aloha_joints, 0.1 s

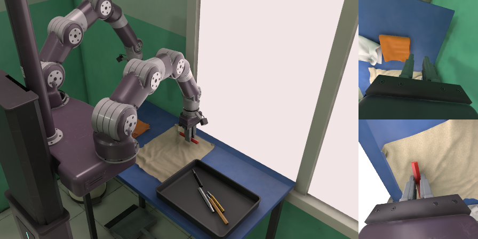R joints -15 64 22 60 -1 34 -75, 527 -70 43, -1 -1 -100, -100 0 1, 15. L joints 7 44 14 90 0 28 -96, 515 245 163, 8 1 -100, 100 1 8, 25. Torso joints 806. Base. Camera -444 -913 1041, 60 56 -58, 69 -72 1
[0.121, 0.774, 0.241, 1.562, -0.002, 0.485, -1.678, 0.27, -0.253, 1.119, 0.393, 1.043, -0.017, 0.599, -1.302, 0.16, 0.806, 0.000, 0.000, 0.000]

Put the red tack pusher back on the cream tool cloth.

[0.121, 0.774, 0.241, 1.563, -0.001, 0.485, -1.680, 0.27, -0.257, 1.200, 0.375, 0.977, -0.007, 0.592, -1.312, 0.10, 0.806, 0.000, 0.000, 0.000]
